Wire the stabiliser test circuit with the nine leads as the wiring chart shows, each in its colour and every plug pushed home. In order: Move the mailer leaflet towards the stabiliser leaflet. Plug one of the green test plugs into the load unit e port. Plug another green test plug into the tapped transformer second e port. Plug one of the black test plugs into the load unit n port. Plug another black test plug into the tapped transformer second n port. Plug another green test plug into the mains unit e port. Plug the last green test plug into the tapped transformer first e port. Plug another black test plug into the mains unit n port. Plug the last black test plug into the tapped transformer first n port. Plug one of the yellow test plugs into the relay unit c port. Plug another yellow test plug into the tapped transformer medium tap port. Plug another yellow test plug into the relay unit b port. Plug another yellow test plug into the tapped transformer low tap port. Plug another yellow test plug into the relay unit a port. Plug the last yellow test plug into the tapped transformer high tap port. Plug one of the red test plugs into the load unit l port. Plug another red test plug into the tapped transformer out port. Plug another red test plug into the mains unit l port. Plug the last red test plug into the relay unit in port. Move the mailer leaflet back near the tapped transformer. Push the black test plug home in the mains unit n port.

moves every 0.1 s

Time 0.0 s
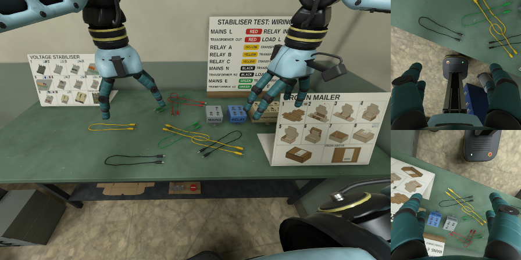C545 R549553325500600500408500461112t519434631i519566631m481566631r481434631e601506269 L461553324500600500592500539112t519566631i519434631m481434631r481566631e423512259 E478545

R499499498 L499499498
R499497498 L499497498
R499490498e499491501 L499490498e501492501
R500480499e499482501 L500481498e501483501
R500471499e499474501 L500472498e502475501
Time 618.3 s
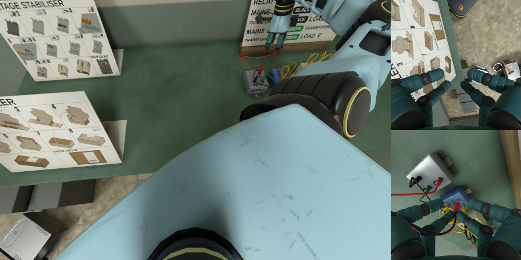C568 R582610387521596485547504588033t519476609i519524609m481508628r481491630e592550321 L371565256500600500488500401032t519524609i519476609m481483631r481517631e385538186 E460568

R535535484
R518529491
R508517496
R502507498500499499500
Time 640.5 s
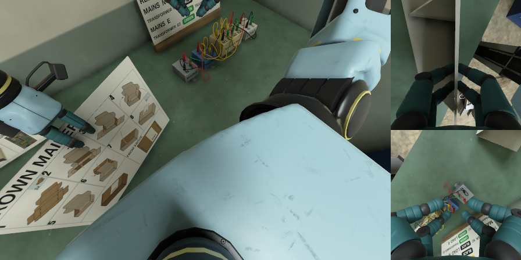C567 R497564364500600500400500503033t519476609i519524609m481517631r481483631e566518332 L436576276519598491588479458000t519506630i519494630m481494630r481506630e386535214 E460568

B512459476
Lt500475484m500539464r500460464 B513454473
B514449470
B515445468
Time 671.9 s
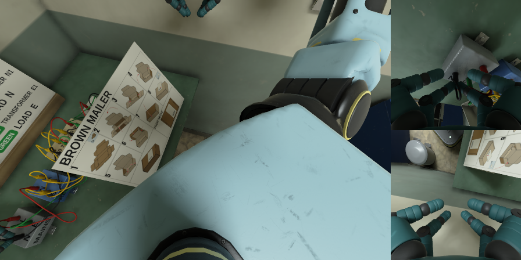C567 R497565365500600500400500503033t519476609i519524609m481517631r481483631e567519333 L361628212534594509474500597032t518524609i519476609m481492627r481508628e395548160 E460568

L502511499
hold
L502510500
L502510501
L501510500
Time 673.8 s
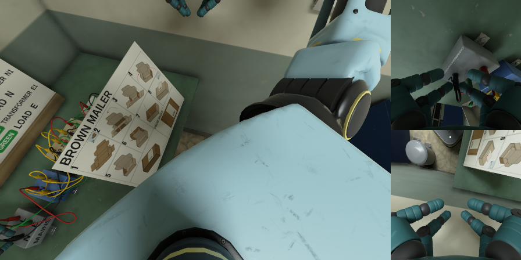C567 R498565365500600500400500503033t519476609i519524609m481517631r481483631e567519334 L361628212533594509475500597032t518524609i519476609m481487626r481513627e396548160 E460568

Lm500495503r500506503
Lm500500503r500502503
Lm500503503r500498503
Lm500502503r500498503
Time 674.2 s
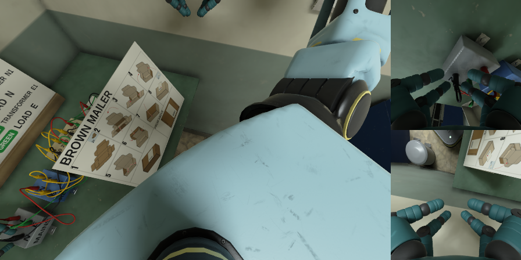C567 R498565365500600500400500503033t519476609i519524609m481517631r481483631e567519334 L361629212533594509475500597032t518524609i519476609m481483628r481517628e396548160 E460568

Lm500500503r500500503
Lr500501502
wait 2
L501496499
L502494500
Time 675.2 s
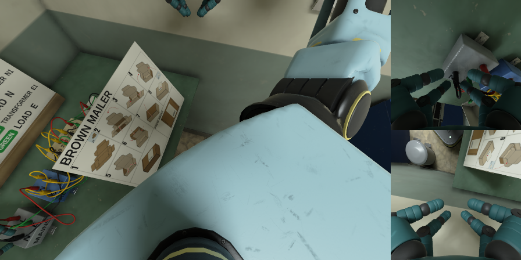C567 R498565365500600500400500503033t519476609i519524609m481517631r481483631e568519333 L362627212533594509475500597032t518524609i519476609m481483631r481516631e396548159 E460568

hold
Lm500516494r500484494
Lm500517493r500483493
Lm500517493r500483493
L501499499m500516491r500484491
hold
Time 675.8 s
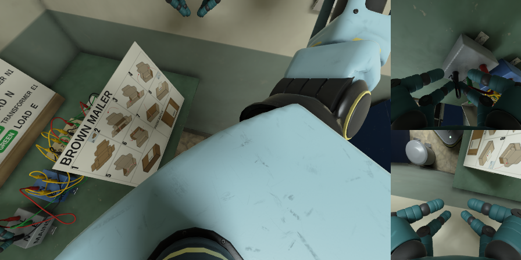C568 R498565365500600500400500503033t519476609i519524609m481517631r481483631e568519333 L362627212533594509475500597032t518524609i519476609m481491628r481508628e396548159 E460568

hold
Lm500515492
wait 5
L501498499
hold
hold
hold
L500499500
L500502500
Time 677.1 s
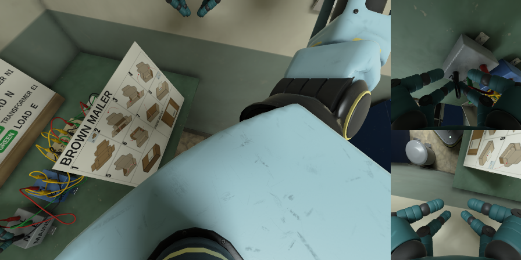C568 R498565365500600500400500503033t519476609i519524609m481517631r481483631e568519333 L362627212533594509475500597032t518524609i519476609m481492628r481508628e396547159 E460568

L501504499
L501506499
L502508499
L502509499499500500500
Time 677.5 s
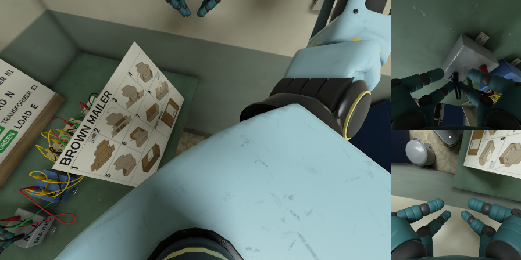C568 R498565365500600500400500503033t519476609i519524609m481517631r481483631e567519333 L361628212533594509475500597032t518524609i519476609m481492628r481508627e395548160 E460568

L502510498
L502510499
L502510499
L502510500
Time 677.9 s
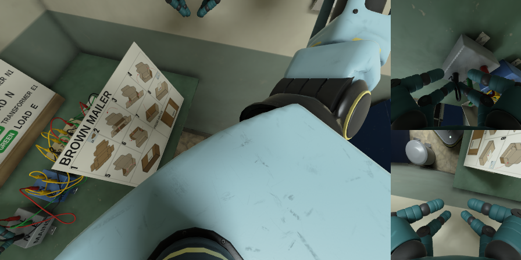C568 R497565365500600500400500503033t519476609i519524609m481517631r481483631e566519333 L361628212534594509474500597032t518524609i519476609m481492627r481508627e395548160 E460568

hold
L501510500
L500509500
L499509499
L499508498
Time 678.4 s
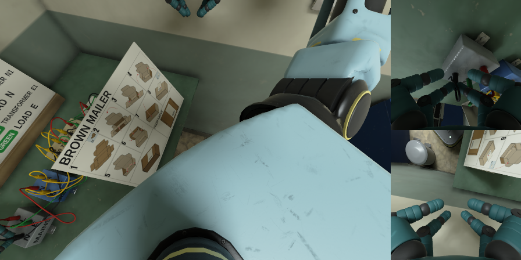C567 R497565365500600500400500503033t519476609i519524609m481517631r481483631e566519334 L360628213534594509475500597032t518524609i519476609m481491627r481507626e394548161 E460568

L500505498
L501501498
hold
L501501498
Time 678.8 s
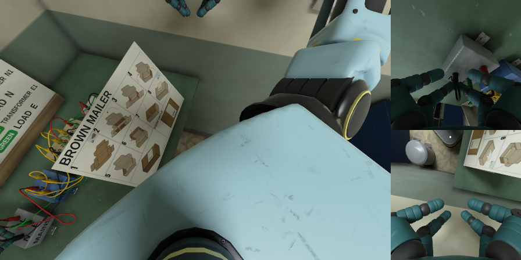C568 R497565365500600500400500503033t519476609i519524609m481517631r481483631e567519333 L361628212534594508475501597032t518524609i519476609m481491627r481508627e395548160 E460568

hold
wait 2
Lm500498499r500503500
Lm500493498r500509500
Lm500493498r500507498
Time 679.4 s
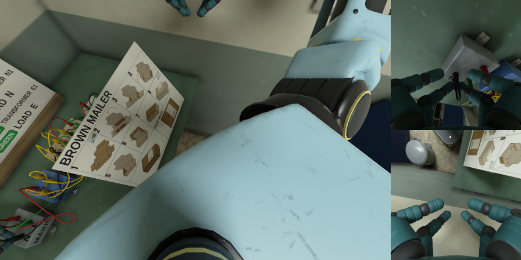C568 R498565365500600500400500503033t519476609i519524609m481517631r481483631e567519333 L361628212534594508475500597032t518524609i519476609m481490627r481510627e396548160 E460568

Lm500493498r500507498
Lm500493501r500509500
Lm500497504r500505504
Lm500502503r500499503
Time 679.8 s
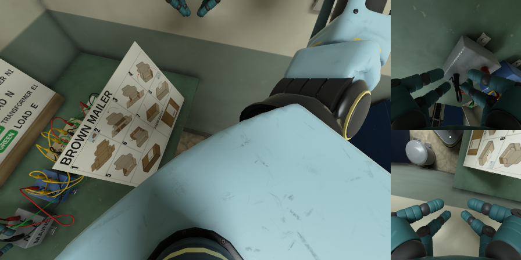C567 R498565365500600500400500503033t519476609i519524609m481517631r481483631e567519334 L361629212533594508475501597032t518524609i519476609m481482626r481518626e396548160 E460568

Lm500503503
Lm500501503r500498503
Lr500501503
hold
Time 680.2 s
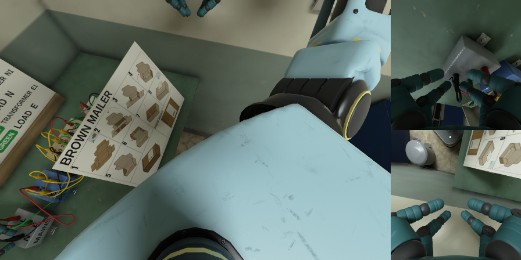C567 R498565365500600500400500503033t519476609i519524609m481517631r481483631e568519333 L361629212533594508475501597032t518524609i519476609m481483631r481516630e396548160 E460568

hold
L501496501
L501494501
L501494501501500500500
hold
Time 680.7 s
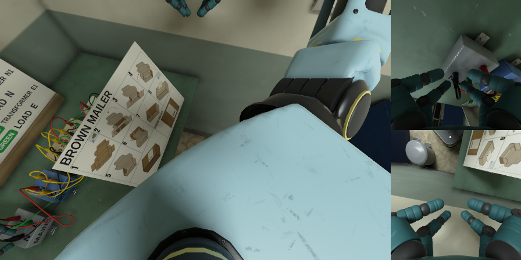C567 R498565365500600500400500503033t519476609i519524609m481517631r481483631e568519333 L361627212533594508475500597032t518524609i519476609m481483631r481517631e396548159 E460568

hold
hold
hold
Lm500516494r500484494
Lm500517493r500483493
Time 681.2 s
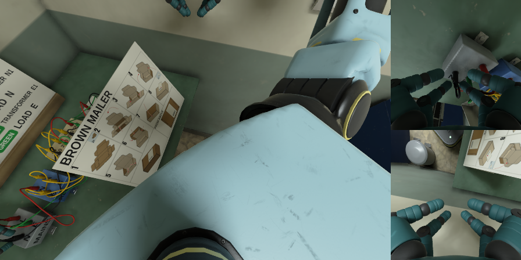C567 R498565365500600500400500503033t519476609i519524609m481517631r481483631e568519333 L361627212533594509475500597032t518524609i519476609m481485631r481515630e396548159 E460568

Lm500517493r500483493
Lm500516491r500484491
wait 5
Lm500495498r500505498
Lm500493498r500507498
Lm500493498r500507498
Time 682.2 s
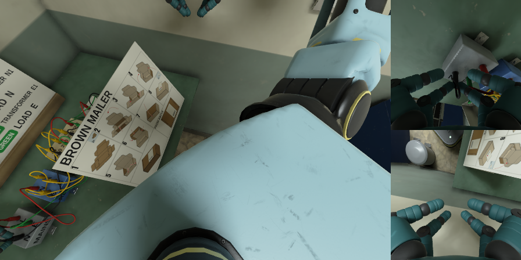C567 R498565365500600500400500503033t519476609i519524609m481517631r481483631e568519333 L361627212533594509475500597032t518524609i519476609m481490627r481509627e396548159 E460568

Lm500490500r500510500
Lm500495503r500505503
Lm500499503r500501503
Lm500503503r500498503
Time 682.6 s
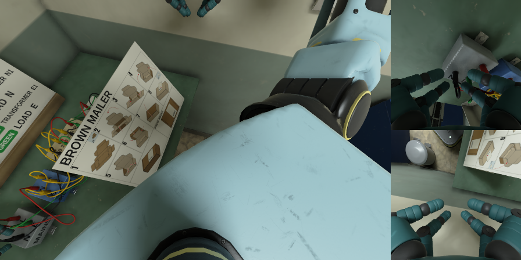C567 R498565365500600500400500503033t519476609i519524609m481517631r481483631e568519333 L361627212533594509475500597032t518524609i519476609m481481628r481517628e396548159 E460568

Lm500502503r500499503
Lm500501502
Lr500501502
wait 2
L502499500
L503499500
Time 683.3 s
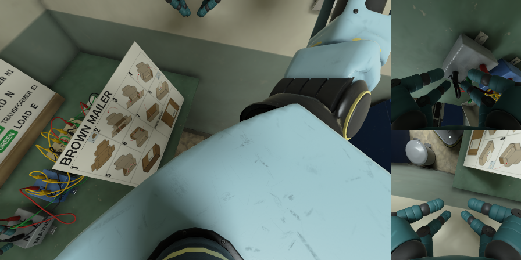C567 R498565365500600500400500503033t519476609i519524609m481517631r481483631e568519333 L362627212533594509475500597032t518524609i519476609m481483631r481517631e396548159 E460568

hold
hold
hold
hold
Lm500515495r500484495
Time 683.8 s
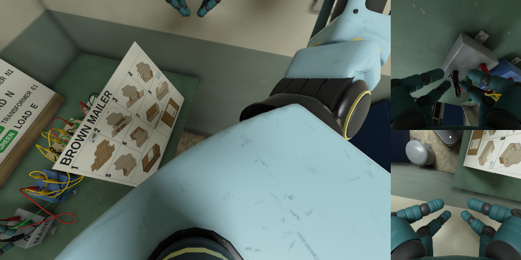C567 R498565365500600500400500503033t519476609i519524609m481517631r481483631e568519333 L362627212533594509475500597032t518524609i519476609m481483631r481517631e396547159 E460568

Lm500517493r500483493
Lm500517493r500483493
Lm500516492r500484492
Lm500516492r500484492
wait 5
L501500499
L501503499
L501505499
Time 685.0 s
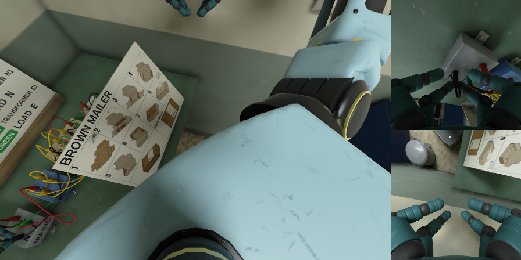C568 R498565365500600500400500503033t519476609i519524609m481517631r481483631e567519333 L362627212533594509475500597032t518524609i519476609m481491629r481508629e396548159 E460568

L502507499
L502509499
L502510499
L502511499
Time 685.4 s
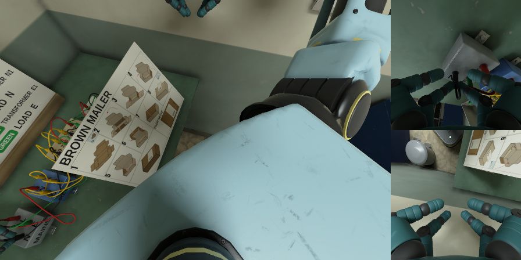C568 R497565365500600500400500503033t519476609i519524609m481517631r481483631e567519333 L362628212534594509475499597032t518524609i519476609m481491628r481508628e395548160 E460568

L502511499
L502511499
L502511500
L501511500
L500511500
hold
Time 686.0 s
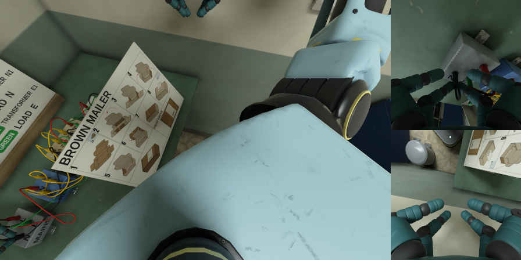C567 R497565365500600500400500503033t519476609i519524609m481517631r481483631e566519334 L361628213534593510475499597032t518524609i519476609m481491627r481508627e394548160 E460568

L499510499
hold
L499506498
L500503498
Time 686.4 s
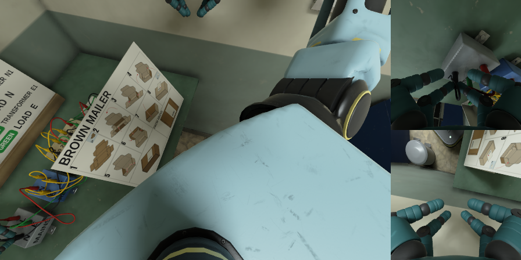C567 R497565365500600500400500503033t519476609i519524609m481517631r481483631e566519334 L361628213534593509475500597032t518524609i519476609m481491628r481508628e394548160 E460568

L500502498
hold
hold
L501503499
hold
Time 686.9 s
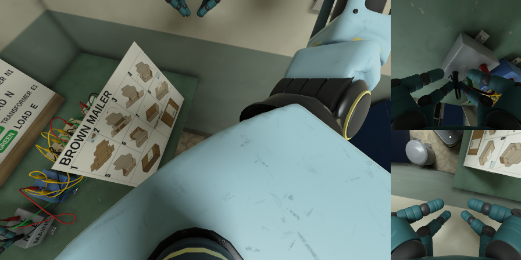C568 R497565365500600500400500503033t519476609i519524609m481517631r481483631e567519333 L362628212534594509475500597032t518524609i519476609m481491628r481508628e395548160 E460568

hold
Lm500492499r500508499
Lm500493498r500507498
Lm500493498r500507498
Lm500492498r500508498
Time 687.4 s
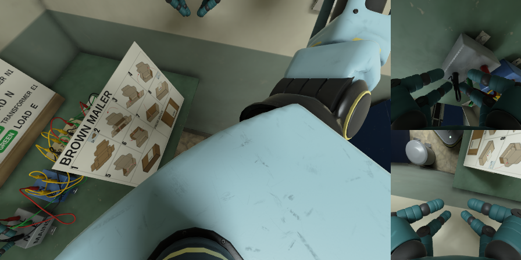C568 R498565365500600500400500503033t519476609i519524609m481517631r481483631e567519333 L362629212534594509475500597032t518524609i519476609m481485626r481513626e396548160 E460568

Lm500495501r500506501
Lm500499503r500503503
Lm500504503r500498503
Lr500497503
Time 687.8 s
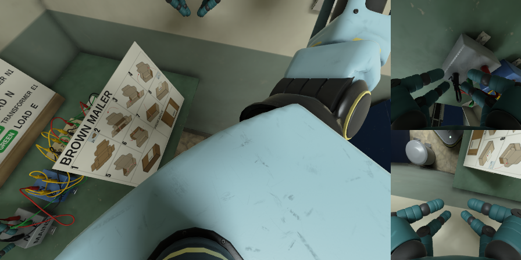C567 R498565365500600500400500503033t519476609i519524609m481517631r481483631e567519334 L362629212533594509475500597032t518524609i519476609m481482628r481517628e396548159 E460568

Lm500501503r500499503
Lr500501503
Lr500502502
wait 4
L501500500
hold
hold
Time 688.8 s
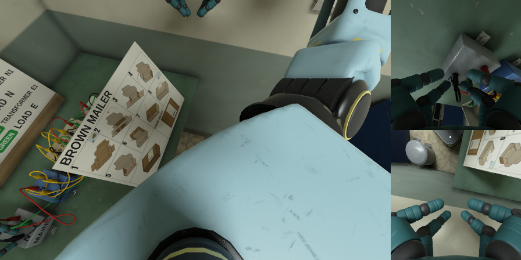C567 R498565365500600500400500503033t519476609i519524609m481517631r481483631e568519333 L362629212533594509475500597032t518524609i519476609m481483631r481516631e396548159 E460568

L501489500
L500478501500501500500
L500468508500507497500
L500465516501515493500
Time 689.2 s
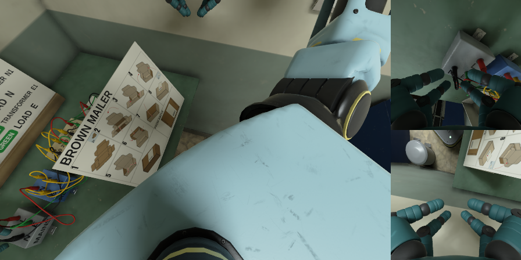C567 R498565365500600500400500503033t519476609i519524609m481517631r481483631e567519334 L362622214535593508478500598032t518524609i519476609m481483631r481517631e396547159 E460568

L499473524501523489500
L499483529501527487500
L500493523500521490500
hold
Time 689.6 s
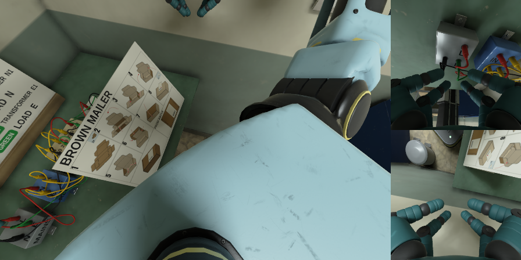C568 R498565365500600500400500503033t519476609i519524609m481517631r481483631e568519333 L362617221547588499503500600032t518524609i519476609m481483631r481517631e391549169 E460568

hold
L502499500500502499500
hold
hold
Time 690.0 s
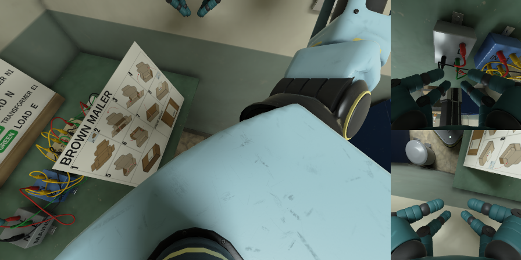C567 R498565365500600500400500503033t519476609i519524609m481517631r481483631e568519334 L362617222548588497506500600032t518524609i519476609m481483631r481517631e389550172 E460568

hold
L502483506
L504467513500499501500e497491503
L509457530
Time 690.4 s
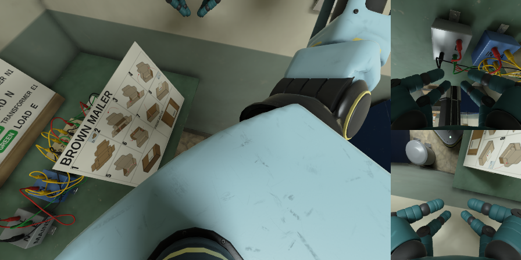C568 R498565365500600500400500503033t519476609i519524609m481517631r481483631e568519333 L362611224548588497505500600032t518524609i519476609m481483631r481517631e389549172 E460568

L513457546500498501500
L517463560500497500500
L519471569500497500500
L520478573500496500500
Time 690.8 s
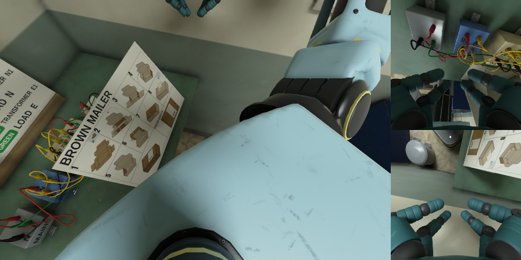C568 R498565365500600500400500503033t519476609i519524609m481517631r481483631e568519333 L366600243547588498503501600032t518524609i519476609m481483631r481517631e386547180 E460568

L521484575500496500500
L522489575500496500500e495498557
L522495576501496501500e498497561
L522501576501496501500
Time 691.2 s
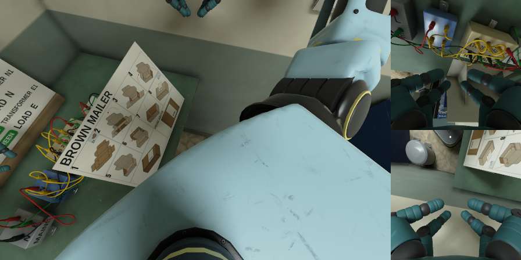C568 R498565364500600500400500503033t519476609i519524609m481517631r481483631e568519333 L372597267547588500498501600032t518524609i519476609m481483631r481517631e384546197 E460568

L521505574501496501500
L519507565
L516508552501498501500
L511506533
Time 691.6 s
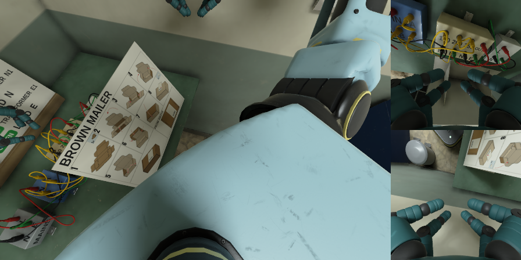C568 R498565364500600500400500503033t519476609i519524609m481517631r481483631e568519333 L378599287547588501496501600032t518524609i519476609m481483631r481517631e387547216 E460568

hold
hold
hold
L500500499
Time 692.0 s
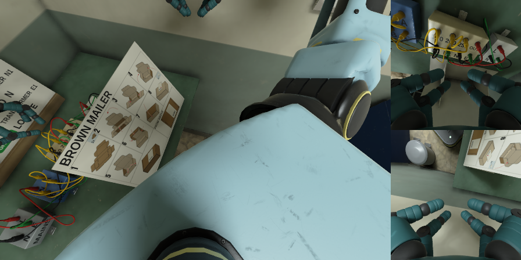C568 R498565364500600500400500503033t519476609i519524609m481517631r481483631e568519333 L379599290546589502495501600032t518524609i519476609m481483631r481517631e388547220 E460568

hold
L500497499t500504504i500496504m500495494r500505494
L500483496500500501500m500486484r500514484
L500466491500500502500i500496503
L499450479500500506500m500492486r500508486
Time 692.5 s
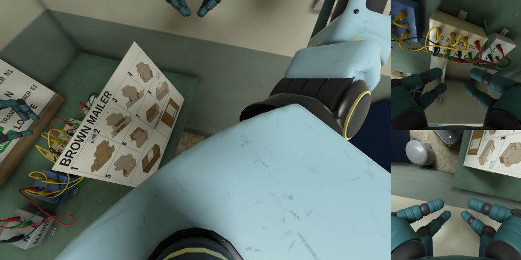C568 R498565364500600500400500503033t519476609i519524609m481517631r481483631e568519333 L378595289545589502495500600039t518528613i519472612m481474620r481526620e387546219 E460568

L498442466500500509500m500498492e492472462
L497441453500500513500e492470450
L496443443499500516500e497460442
L495449437499500517500e504453438
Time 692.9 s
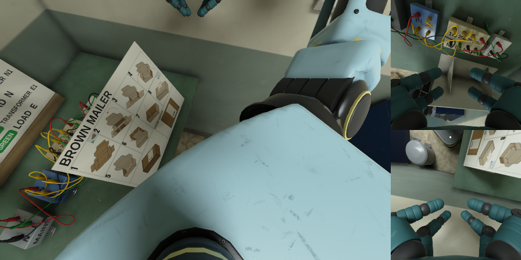C568 R498565364500600500400500503033t519476609i519524609m481517631r481483631e568519333 L377580279536593502495499600040t518528613i519472612m481472613r481528613e385536204 E460568

L496456435498500517500e511452437
L497466440498500515500e515461442
L499475450499500512500e514474454
L499485466499500508500e511483471
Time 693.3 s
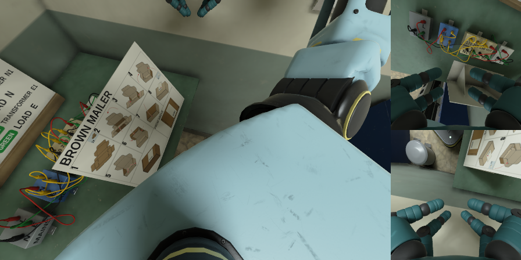C568 R498565365500600500400500503033t519476609i519524609m481517631r481483631e567519333 L375566259515599502495499600040t518528613i519472612m481472612r481528613e388523186 E460568

Le506492486
hold
hold
hold
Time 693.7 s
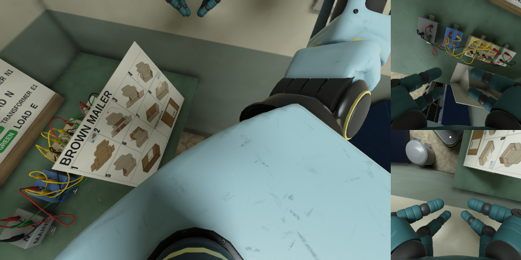C568 R498565365500600500400500503033t519476609i519524609m481517631r481483631e567519333 L375564255512599501495500600040t518528613i519472612m481472612r481528613e390522181 E460568

hold
hold
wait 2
L501499498
hold
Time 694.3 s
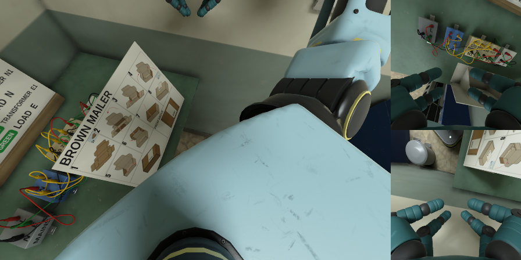C568 R498565365500600500400500503033t519476609i519524609m481517631r481483631e568519333 L375564254512599501495500600040t518528613i519472612m481472612r481528613e390521181 E460568

L501499498
hold
hold
hold
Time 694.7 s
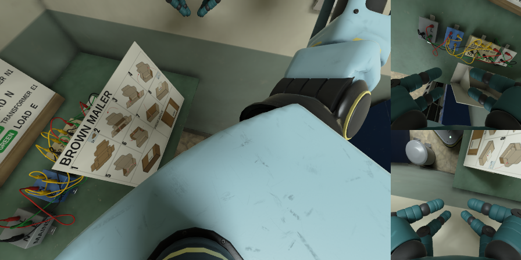C568 R498565365500600500400500503033t519476609i519524609m481517631r481483631e568519333 L375564254512599501495500600040t518528613i519472612m481472612r481528613e390522181 E460568

hold
hold
hold
hold
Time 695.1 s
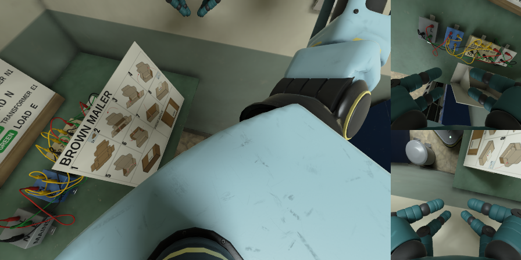C568 R498565365500600500400500503033t519476609i519524609m481517631r481483631e568519333 L375564254512599501495500600040t518528613i519472612m481472612r481528613e390522181 E460568

done
